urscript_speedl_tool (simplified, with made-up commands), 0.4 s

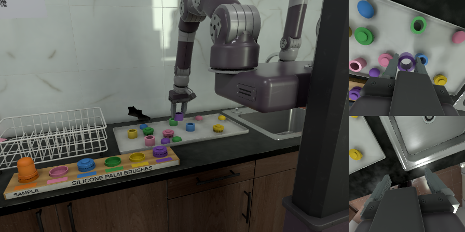R 471 251 1042, -2 99 13, 99 0 14, 94. L 11 354 1102, -9 98 20, 90 0 43, 45. Base. Camera 451, -1 31 95, 100 2 0

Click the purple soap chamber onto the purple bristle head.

right: speedl(in_tool([0.000, 0.000, 0.000, 0.00, 0.00, 0.00]), a=5)
right: rq_move(0)
left: speedl(in_tool([-0.146, -0.164, -0.058, 0.00, 0.00, -0.07]), a=5)
left: rq_move(168)
set_base([0.000, 0.000, 0.000])
